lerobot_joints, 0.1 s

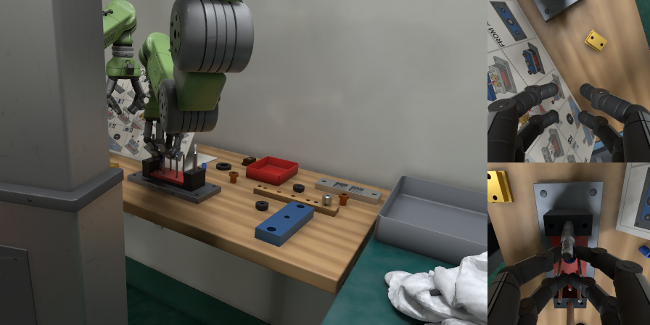R joints -33 -18 50 79 107 159 163, 373 -21 88, -5 -10 -99, 94 -34 -1, 9, tips 18 -11 146, 18 14 146, -18 5 146, -18 -6 147. L joints -5 -13 74 51 60 -147 15, 504 160 164, 0 0 -100, -64 77 0, 24, tips 18 20 146, 18 -20 146, -18 -20 146, -18 20 146. Torso joints 760. Base. Camera -512 -383 388, 93 16 -32, 19 -98 7
{"right_j1.pos": -33.5, "right_j2.pos": -18.3, "right_j3.pos": 50.2, "right_j4.pos": 79.1, "right_j5.pos": 107.2, "right_j6.pos": 158.5, "right_j7.pos": 162.7, "right_grip.pos": 7, "right_thumb_x.pos": 18.5, "right_thumb_y.pos": -11.4, "right_thumb_z.pos": 146.1, "right_index_x.pos": 18.4, "right_index_y.pos": 13.7, "right_index_z.pos": 145.7, "right_middle_x.pos": -18.4, "right_middle_y.pos": 4.7, "right_middle_z.pos": 146.4, "right_ring_x.pos": -18.4, "right_ring_y.pos": -6.0, "right_ring_z.pos": 146.6, "left_j1.pos": -5.1, "left_j2.pos": -12.7, "left_j3.pos": 74.3, "left_j4.pos": 50.9, "left_j5.pos": 59.6, "left_j6.pos": -147.3, "left_j7.pos": 14.5, "left_grip.pos": 19, "left_thumb_x.pos": 18.4, "left_thumb_y.pos": 19.7, "left_thumb_z.pos": 146.3, "left_index_x.pos": 18.4, "left_index_y.pos": -20.0, "left_index_z.pos": 146.2, "left_middle_x.pos": -18.4, "left_middle_y.pos": -19.7, "left_middle_z.pos": 146.4, "left_ring_x.pos": -18.4, "left_ring_y.pos": 19.7, "left_ring_z.pos": 146.2, "t1.pos": 759.7, "forward.pos": 0.0, "left.pos": 0.0, "turn_left.pos": 0.0}

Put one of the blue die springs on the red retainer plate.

{"right_j1.pos": -32.1, "right_j2.pos": -16.8, "right_j3.pos": 49.5, "right_j4.pos": 78.3, "right_j5.pos": 107.7, "right_j6.pos": 157.8, "right_j7.pos": 161.9, "right_grip.pos": 0, "right_thumb_x.pos": 18.5, "right_thumb_y.pos": -1.9, "right_thumb_z.pos": 141.4, "right_index_x.pos": 18.4, "right_index_y.pos": -1.5, "right_index_z.pos": 139.0, "right_middle_x.pos": -18.4, "right_middle_y.pos": -11.4, "right_middle_z.pos": 138.2, "right_ring_x.pos": -18.4, "right_ring_y.pos": 11.6, "right_ring_z.pos": 137.8, "left_j1.pos": -5.1, "left_j2.pos": -12.7, "left_j3.pos": 74.2, "left_j4.pos": 50.8, "left_j5.pos": 59.5, "left_j6.pos": -147.3, "left_j7.pos": 14.5, "left_grip.pos": 19, "left_thumb_x.pos": 18.4, "left_thumb_y.pos": 19.9, "left_thumb_z.pos": 146.3, "left_index_x.pos": 18.4, "left_index_y.pos": -20.4, "left_index_z.pos": 146.3, "left_middle_x.pos": -18.4, "left_middle_y.pos": -19.7, "left_middle_z.pos": 146.1, "left_ring_x.pos": -18.4, "left_ring_y.pos": 19.5, "left_ring_z.pos": 146.4, "t1.pos": 759.7, "forward.pos": -0.1, "left.pos": 0.0, "turn_left.pos": 0.0}
